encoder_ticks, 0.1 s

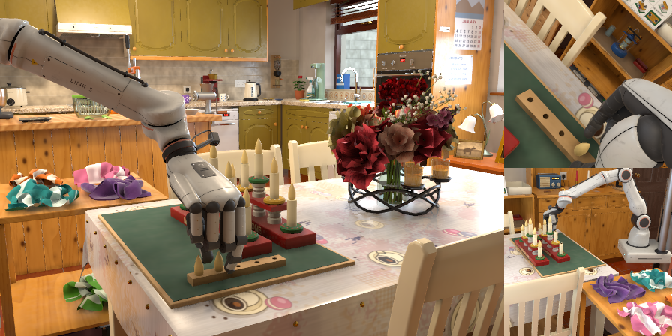R joints -6 21 96 -58 57 67, 703 -30 819, -1 0 -100, 62 -78 0, 24, tips 21 35 177, 21 98 178, 9 62 106, -14 57 94, -30 55 85. Torso joints 333. Camera 695 -863 1136, 8 98 -18, 100 -9 -1
1975,2292,3145,1391,2702,2814,24,21,35,177,21,98,178,9,62,106,-14,57,94,-30,55,85,333

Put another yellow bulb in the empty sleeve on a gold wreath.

1975,2293,3147,1389,2698,2819,24,22,35,177,22,98,178,8,62,105,-14,57,93,-30,56,84,333
